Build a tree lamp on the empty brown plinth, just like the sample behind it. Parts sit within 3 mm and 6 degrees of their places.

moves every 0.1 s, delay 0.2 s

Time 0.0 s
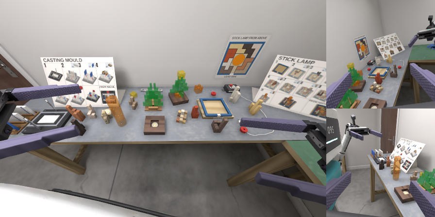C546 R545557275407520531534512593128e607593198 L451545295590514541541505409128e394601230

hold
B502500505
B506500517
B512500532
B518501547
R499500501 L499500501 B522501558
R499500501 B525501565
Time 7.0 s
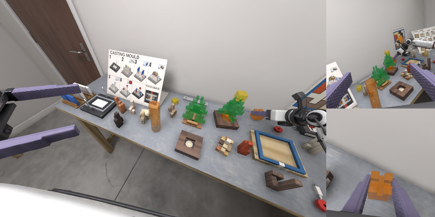C546 R635615350504569572600500494044e616583230 L451545295590514541540505409128e394601230

R500449500e507485511
R500448500e507482512
R500448500e507480514
R499448500e505480515
R498448500
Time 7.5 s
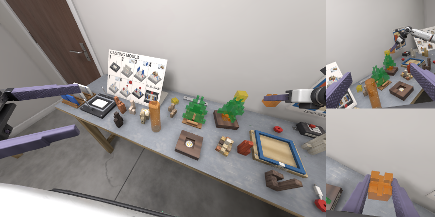C546 R636586350504570572600500494044e620573236 L451545295590514541540505409128e394601231

R495449500500499501500
R490452499500499502500
R483462498501499503500
R476473497501499504500
R466483496500498506500
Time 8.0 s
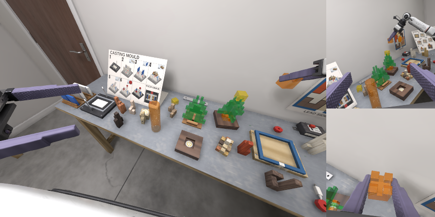C546 R631560350502570572600503495044e622562245 L451545295590514541541505409128e394601230

R456489495500497507500e493505509
R450491493500497508500
R448491491500498508500
R448492489499498507500
R448493488498497507500
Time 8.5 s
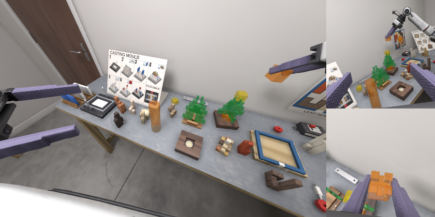C546 R607553347490568572599516499044e619563249 L451545295590514541540505409128e394601230

R450493486498498506500
R450495483497498505500e496496508
R451496481497499503500e501489505
R452497480497500502500e505482503
R453499478496500502500e503480506
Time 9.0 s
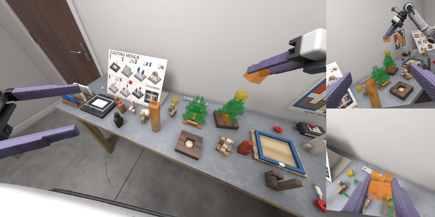C546 R579550339482570569597525501044e616562254 L451545295590514541540505409128e394601230

R454501476495501501500e501477509
R455503475496502499500e501471510
R457504473496504497500e497466514
R459506471496506496500e492462518
R460508470497507495500e484458523
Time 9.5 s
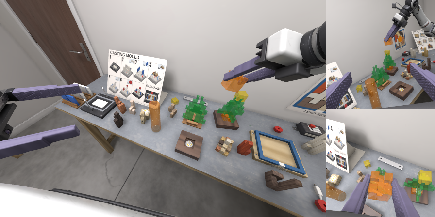C546 R553551326486575565597523494044e616547260 L451545295590514541540505409128e394601230

R463509470499510493500e474455527
R468509470500512492500e462449528
R474508472502513491500e457449525
R480507476503513492500e453453519
R486506481503511494500e458461511
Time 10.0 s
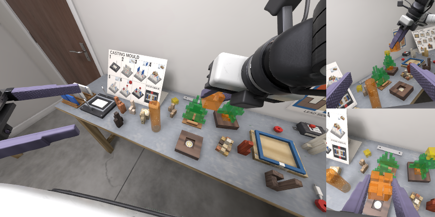C546 R534555310510575565596509475044e600521274 L451545295590514541541505409128e394601230

R490507486503509495500e465469506
R493516490502506496500e472477503
R494528493501504498500e477483501
R496540495501503499500e477485501
R497548497500502499500e474486501
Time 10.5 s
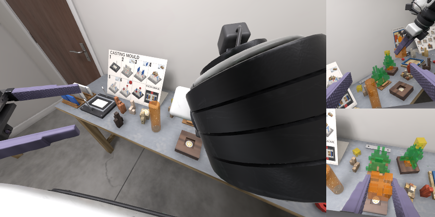C546 R528564303528570566592501460044e581505278 L451545295590514541541505409128e394601230

R498550498e472491502
R499551499500500500500e475507509
R500551499e479523515
R500550499e483530516
R500543500e485528512
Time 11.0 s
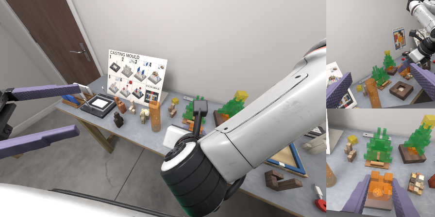C546 R528592302530569566591500458044e566506283 L451545295590514541541505409128e394601230

R500535500e491529510
R500524499e497524507
R500515499
R500507500
hold
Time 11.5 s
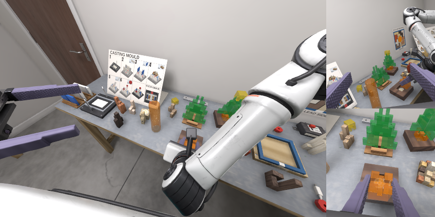C546 R528608302530569566591500458044e562518287 L451545295590514541541505409128e394601230

hold
R504500507
R508502515
R510506518
R509508518
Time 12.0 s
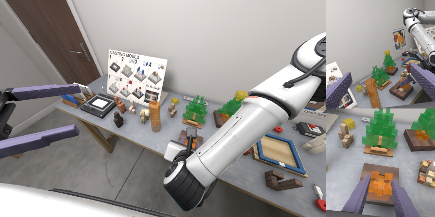C546 R529610304530569566591500458044e563520288 L451544295590514541540505409128e394601231

R506510512
R502511505
R500509501
R500508500
R500507500e496503501
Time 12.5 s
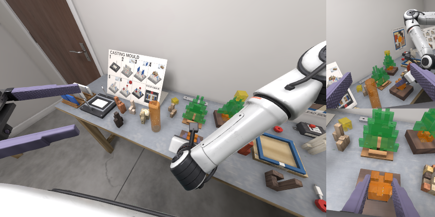C546 R532615310530569565591500458044e567522287 L451544295590514541541505409128e394601231

R501508499
R501506499
R501505499
hold
R501501499499500500500
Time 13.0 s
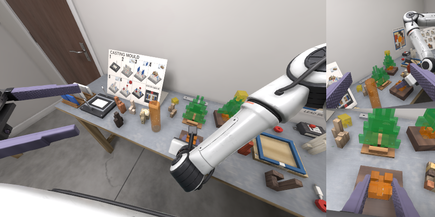C546 R532619310530569566591500458044e566524288 L451544295590514541540505409128e394601231

hold
hold
R500500500500500500500
hold
hold
hold
hold
hold
hold
hold
R500500500500500500522
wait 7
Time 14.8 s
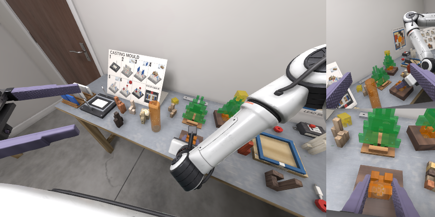C546 R532619310530570565591500458044e566524288 L451544295590514541540505409128e394601231

hold
hold
R500498499
R499493496
R497485492
R495476487
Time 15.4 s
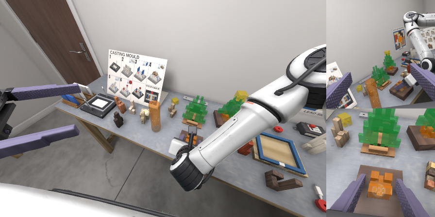C546 R532618310530570565591500458066e566523288 L451544295590514541540505409128e394601231

R494471486500500500520
R497472494
R501476506e508480493
R507480522
R512483535
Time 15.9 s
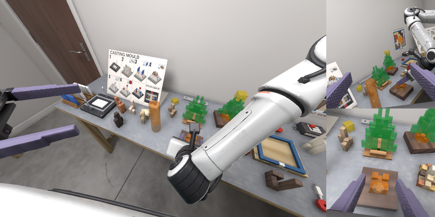C546 R530605305530570565591500458080e568514285 L451544295590514541540505409128e394601231

R515486541
R515487544
R515488545e518493491
R515488544e514493492
R515488543500500500500e511497494
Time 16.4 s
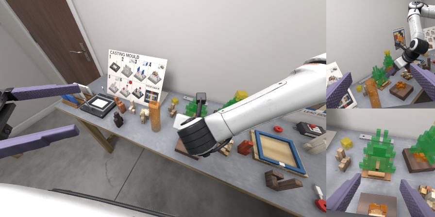C546 R537596326530570565591500458086e581508280 L451544295590514541541505409128e394601231

R515488541e508500496
R513490535e507500497
R509492528
R506494519
R504496512
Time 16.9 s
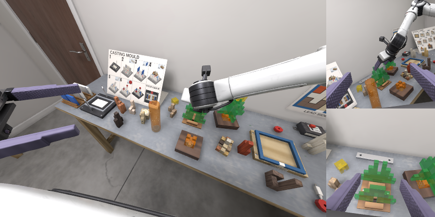C546 R545590348530570565591500458086e586508277 L451544295590514541541505409128e394601231

hold
hold
hold
hold
R502507503
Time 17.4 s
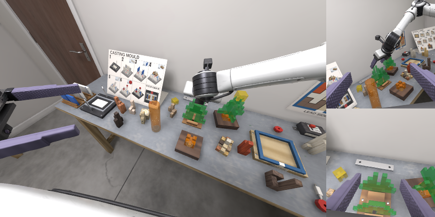C546 R547589352530570565591500458086e587508277 L451545295590514541540505409128e394601231

R503514507
R504521510
R505525513
R506526512
R505523511e495513506
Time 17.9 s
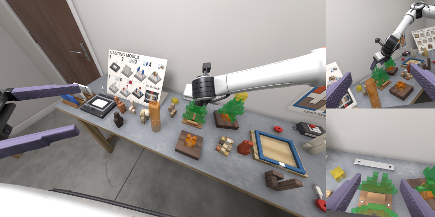C546 R548596355530570565591500458086e586514280 L451544295590514541541505409128e394601231

R503517508
R502510505
R502505502
hold
hold
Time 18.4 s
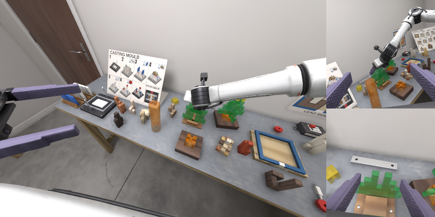C546 R551605360530570565591500458086e585519282 L451544295590514541541505409128e394601231

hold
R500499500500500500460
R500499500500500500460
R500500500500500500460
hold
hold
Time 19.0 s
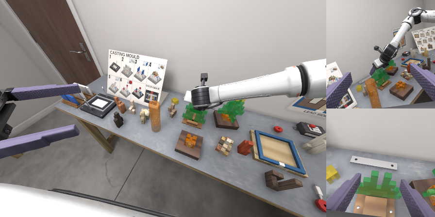C546 R551605360530570565591500458086e585519282 L451544295590514541540505409128e394601231

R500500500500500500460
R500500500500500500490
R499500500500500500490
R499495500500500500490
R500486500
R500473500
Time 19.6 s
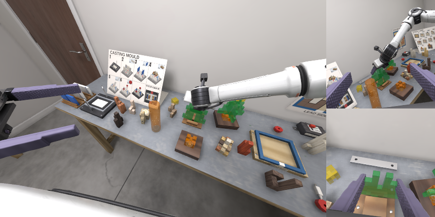C546 R551605360530570565591500458065e585519282 L451544295590514541540505409128e394601231

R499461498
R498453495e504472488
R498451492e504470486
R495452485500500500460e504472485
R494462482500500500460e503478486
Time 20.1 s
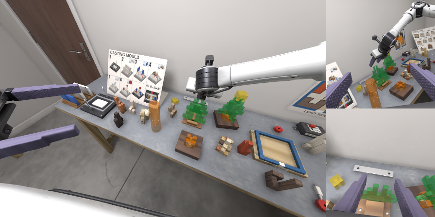C546 R550583358530570565591500458055e588506276 L451545295590514541540505409128e394601231

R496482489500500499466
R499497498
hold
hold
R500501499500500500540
